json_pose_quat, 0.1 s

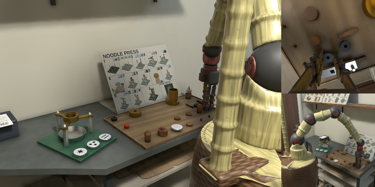R 597 -259 831, 0 0 -100, 99 -13 0, 26. Base. Camera -429 566 1372, 85 -39 -35, -41 -91 1
{"arm": {"position": [0.597, -0.259, 0.831], "rotation": [0.001, -0.752, -0.659, 0.002], "gripper": 0.026}, "base": [0.000, 0.000, 0.000]}

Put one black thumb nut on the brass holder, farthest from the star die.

{"arm": {"position": [0.597, -0.259, 0.830], "rotation": [0.000, -0.752, -0.659, 0.000], "gripper": 0.000}}
